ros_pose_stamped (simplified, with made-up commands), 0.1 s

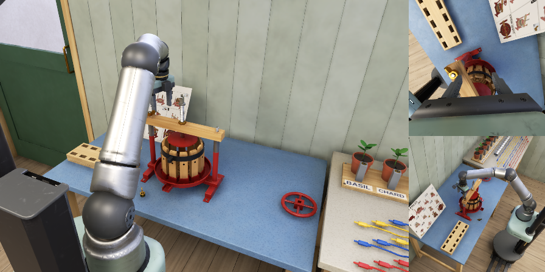R 619 202 304, 0 0 -100, 95 -31 0, 70. Base. Camera -347 -399 832, 79 34 -51, 40 -92 2
pose: {position: {x: 0.6187, y: 0.2018, z: 0.3035}, orientation: {x: 0.809, y: 0.588, z: 0.001, w: 0.001}}
gripper: {position: 0.0696}
base: {forward: 0.0000, left: 0.0000, turn_left: 0.000}

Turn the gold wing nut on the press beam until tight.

pose: {position: {x: 0.6033, y: 0.1972, z: 0.3035}, orientation: {x: 0.790, y: 0.613, z: 0.002, w: 0.001}}
gripper: {position: 0.0697}
